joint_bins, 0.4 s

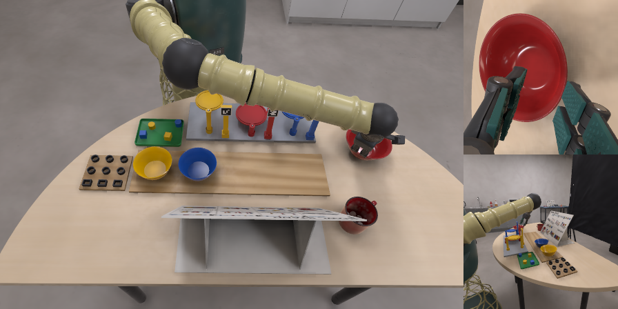R joints 107 2 70 68 -39 -65 24, 775 293 101, -24 43 -87, 42 -77 -49, 42. Torso joints 418. Camera 1148 -331 827, -53 24 -81, 36 93 4

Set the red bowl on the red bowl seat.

126 128 128 128 128 130 126 96 128
